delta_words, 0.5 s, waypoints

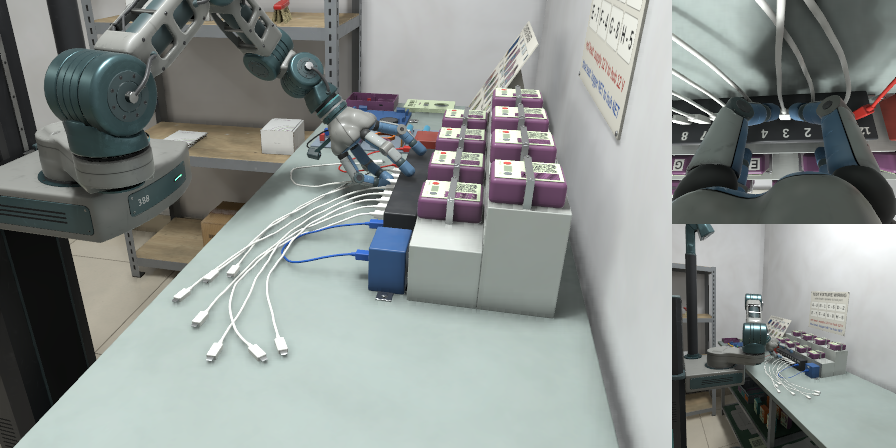R 105 422 1091, 66 72 -20, 70 -51 50, 84, tips 0 -20 157, 21 0 157, 0 83 158, -87 0 158. Base. Camera 1276, 0 44 90, 100 1 0

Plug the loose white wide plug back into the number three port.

R right 1 tipaway 0 open 4t500495499i503500500m500500500r500500500 B500500500
